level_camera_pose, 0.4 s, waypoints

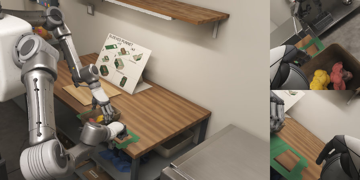R -20 830 1082, 25 91 32, 57 -41 72, 28, tips 15 20 122, 17 82 123, 7 47 80, -11 44 71. L -129 855 1310, 0 100 0, -69 0 72, 104, tips 8 12 132, 24 -116 131, 6 -111 135, -11 -111 132. Base. Camera 903, 3 47 88, 100 -6 0
R495707521525591532557459572028t500500500i500500500m500500500r500500500 L468714578500600500431500572104t500500500i500500500m500500500r500500500 B500500500

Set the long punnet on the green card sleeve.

L467717578500600500431500572093t498493501i501500501m500505501r500503501
